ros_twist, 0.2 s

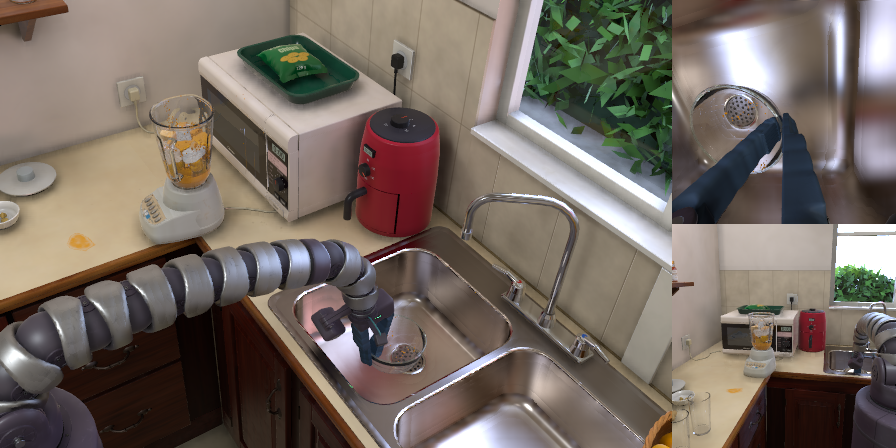R 579 -522 809, 11 -12 -99, -70 69 -16, 6. Camera -550 -627 2133, 76 13 -63, 20 -98 4

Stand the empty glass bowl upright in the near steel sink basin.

twist: {linear: {x: 0.015, y: -0.016, z: -0.008}, angular: {x: 0.00, y: 0.00, z: 0.00}}
gripper: {position: 0.000}
